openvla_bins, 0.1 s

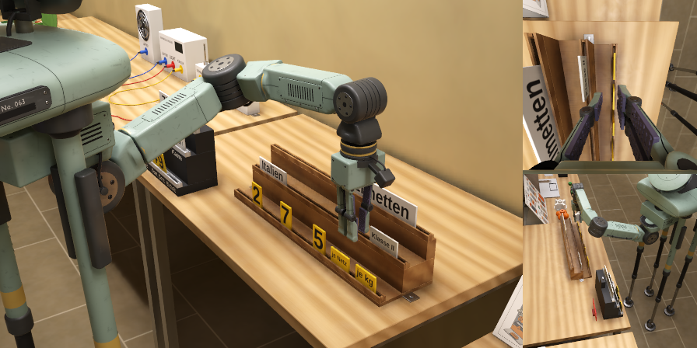R 176 96 1189, 4 90 43, -85 25 -46, 24. Base. Camera 1523, -4 -90 -43

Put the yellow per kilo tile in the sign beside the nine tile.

132 138 123 128 128 129 51 128 128 128
